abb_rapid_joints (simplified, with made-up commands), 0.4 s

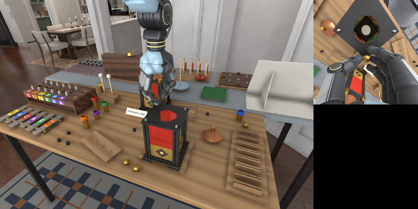R joints 27 24 9 106 -4 51 -141, 643 -203 227, 0 1 -100, -58 81 1, 20, tips 0 -22 177, 30 13 177, 0 21 179, -30 13 177. Torso joints 481. Base. Camera 99 -362 541, 81 25 -53, 27 -96 -4
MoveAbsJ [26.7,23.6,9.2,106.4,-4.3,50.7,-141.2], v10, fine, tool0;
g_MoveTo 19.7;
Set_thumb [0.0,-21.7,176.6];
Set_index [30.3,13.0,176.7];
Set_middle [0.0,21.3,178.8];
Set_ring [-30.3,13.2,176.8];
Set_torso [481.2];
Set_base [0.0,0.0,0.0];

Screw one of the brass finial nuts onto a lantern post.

MoveAbsJ [26.7,24.0,9.1,106.8,-4.4,49.9,-141.1], v20, fine, tool0;
g_MoveTo 4.7;
Set_thumb [0.0,-13.8,173.6];
Set_index [30.3,12.0,176.7];
Set_middle [0.0,9.0,174.6];
Set_ring [-30.3,13.3,176.8];
Set_base [0.1,0.0,0.0];
